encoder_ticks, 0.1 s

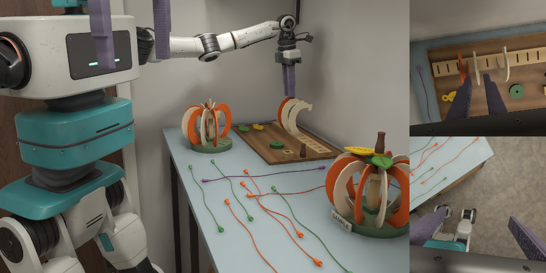R joints 152 34 -123 93 -42 97 -133, 397 -191 404, 0 0 -100, 0 -100 0, 128. L joints 60 77 -33 48 -115 100 6, 377 740 174, 8 7 -99, 66 -75 0, 24. Torso joints 357. Base. Camera 770 -661 459, -46 84 -30, 88 47 -2
3776,2432,653,3106,1573,3150,537,128,2736,2920,1677,2597,738,3187,2112,24,357,0,0,2048

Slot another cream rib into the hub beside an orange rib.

3775,2431,653,3105,1573,3150,537,128,2726,2917,1675,2589,742,3172,2107,24,357,0,0,2048
